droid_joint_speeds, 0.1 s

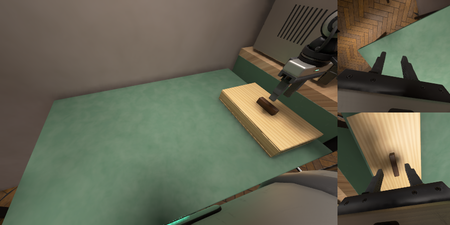R joints 92 99 -83 108 -87 99 9, 309 -489 135, 0 0 -100, -1 100 0, 56. L joints 117 87 -98 129 -77 103 -83, 300 340 172, 0 0 -100, 80 -60 0, 40. Torso joints 342. Base. Head -17 49. Camera 115 -23 413, 63 -20 -75, -30 -95 0

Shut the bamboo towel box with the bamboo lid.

[0.27, 0.29, 0.18, 0.23, 0.15, 0.42, -0.04, 0.49, -0.02, 0.01, -0.02, 0.01, -0.03, -0.03, 0.00, 0.63, 0.012, 0.000, 0.000, 0.00, 0.00, 0.00]
